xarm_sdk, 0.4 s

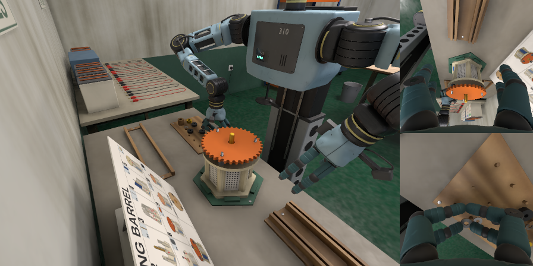R 257 -129 38, 1 1 -100, 71 -71 0, 0, tips 19 -8 108, 19 6 108, -19 13 109, -19 -13 109. L 319 330 215, 7 -42 -91, 98 17 0, 112, tips 19 66 131, 19 -66 131, -19 -66 131, -19 66 131. Base. Camera 704 511 538, -42 -73 -54, -86 50 -1
right.set_servo_cartesian([257.4, -129.1, 37.9, 180.0, -0.6, 45.1])
right.set_gripper_position(0)
right.move_thumb(18.6, -7.6, 108.4)
right.move_index(18.6, 6.3, 108.2)
right.move_middle(-18.6, 12.9, 108.9)
right.move_ring(-18.6, -13.2, 108.8)
left.set_servo_cartesian([318.7, 330.0, 214.9, -180.0, 25.0, 100.0])
left.set_gripper_position(850)
left.move_thumb(18.7, 66.3, 131.1)
left.move_index(18.6, -66.1, 130.9)
left.move_middle(-18.6, -66.2, 131.3)
left.move_ring(-18.6, 66.4, 131.0)
base.move(0.0, 0.0, 0.0)

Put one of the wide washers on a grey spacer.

right.set_servo_cartesian([261.0, -103.5, 136.3, 180.0, -0.7, 40.5])
right.move_thumb(18.6, -5.7, 108.1)
right.move_index(18.6, 5.4, 107.3)
right.move_middle(-18.6, 9.9, 106.9)
right.move_ring(-18.6, -10.2, 106.8)
left.set_servo_cartesian([318.4, 329.9, 215.0, -180.0, 25.0, 100.0])
left.move_thumb(18.7, 65.7, 131.0)
left.move_index(18.6, -66.2, 130.9)
left.move_middle(-18.6, -66.3, 131.5)
left.move_ring(-18.6, 66.3, 131.1)
base.move(0.0, -0.1, 0.0)
